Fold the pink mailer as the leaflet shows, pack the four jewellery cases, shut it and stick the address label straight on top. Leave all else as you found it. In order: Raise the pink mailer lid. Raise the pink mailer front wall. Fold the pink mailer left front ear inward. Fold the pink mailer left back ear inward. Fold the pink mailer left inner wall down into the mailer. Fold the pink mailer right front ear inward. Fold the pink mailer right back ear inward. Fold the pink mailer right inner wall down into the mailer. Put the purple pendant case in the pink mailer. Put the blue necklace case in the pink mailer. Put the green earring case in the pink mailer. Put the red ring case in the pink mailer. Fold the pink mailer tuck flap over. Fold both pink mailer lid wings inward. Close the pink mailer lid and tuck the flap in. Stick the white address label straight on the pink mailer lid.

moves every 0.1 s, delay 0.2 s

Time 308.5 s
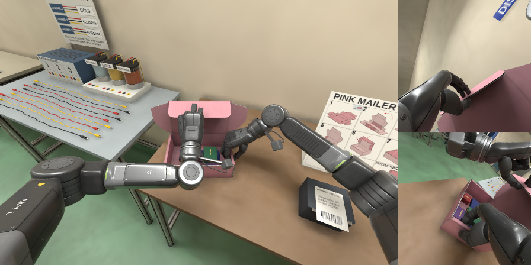C543 R530630352494600500400494501003t515537624i524555626m508556625r490543556l478542551e599590292 L497591368502530595499595470010t515466624i524442626m506441625r490457556l478458551e418591304 E500542

L498517510i499494499l501501506
L498515512t500499500i499499499r500502503
L498512511i499502500m500504500r500502503l500499503e505500502
L498502501497499500500i500504500m500507499r500501503l500500502
L498488488494499500500i500505500m500509499r500500502
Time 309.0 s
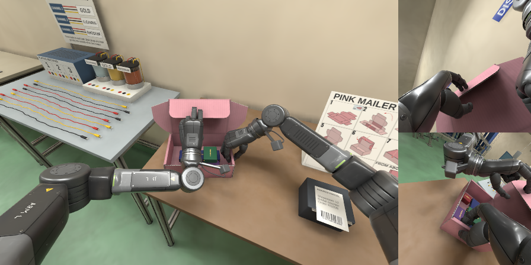C543 R530630352494600500400494501003t516537624i525555626m508556625r490543556l478542551e599590292 L497599372502525597499597475037t515475625i523425625m506423625r490459562l478461558e420595303 E500542

L498475480489500500500i500505500m500509499
L498468479485500500500i500504500m500508499r500499501e489484504
L498466482481500500500i500503500m500506499r500499501e493481507
L498467484481500500500e497480508
L495473480487500500500i501500501m500502500e496486505
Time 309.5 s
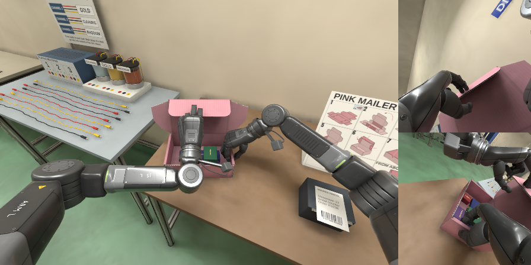C543 R530630352494600500400494501003t516537624i525555626m508556625r490543556l478542551e599590292 L497593366501537593500593463029t515475624i523431625m506431625r490461565l478461560e417591304 E500542

L490477475m500499501e493490501
L487480472m500497501
L487481474m500498501
L491488483
L496495493
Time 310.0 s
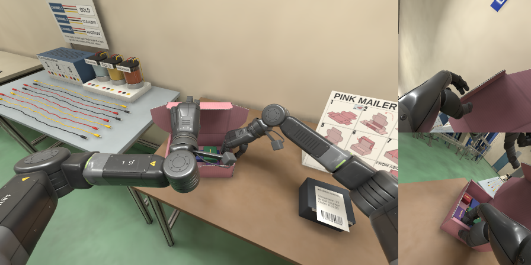C543 R530629352494600500400494501003t516537624i525555626m508556625r490543556l478542551e599590292 L495581357501553585499585447027t515475624i524432626m506434625r490460566l478461560e414584305 E500542

L499499499
hold
hold
hold
hold
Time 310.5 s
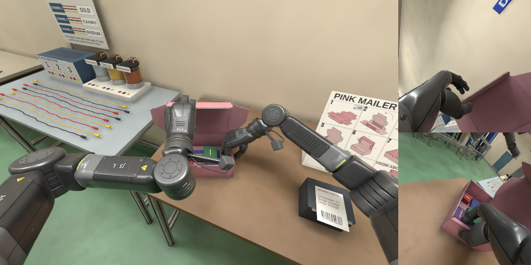C543 R530630352494600500400494501003t516537624i525555626m508556625r490543556l478542551e599590292 L492577351501553585500585447028t515475624i524432626m506432626r490460566l478461560e413584305 E500542

hold
L500500501
hold
hold
L499499499
hold
R499499500500500500500
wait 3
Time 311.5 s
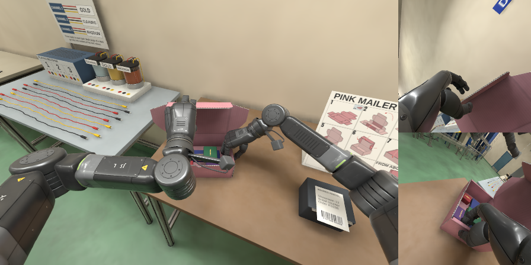C543 R530629352494600500400494501003t516537624i525555626m508556625r490543556l478542551e599590292 L492577351501553585500585447028t515475624i524432626m506432625r490460566l478461560e413584305 E500542

hold
R499499499
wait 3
Rt504529486i496484493m497485492 Li500499500m500499500
Rt501512496i499494498m499494498
Rt500499500i500501500m502500500
Rm504501500
Rt500499500i499502500m501502500
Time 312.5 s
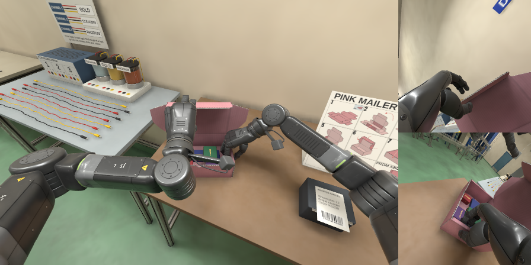C543 R530629352494600500400494501003t515537624i525555626m504556625r490543556l478542551e599590292 L492577351501553585500585447029t515475624i524431626m506432626r490460566l478461560e413584305 E500542

R500499498t500499500i500502500m500502500
Rt500496500i500506500m500505500r500499501l500500501
Rt500490500i500511500m500510500r500498504l501498503
Rt500490500i499511500m499511500r500499503l500499503
Ri499507499r500499506l501498505
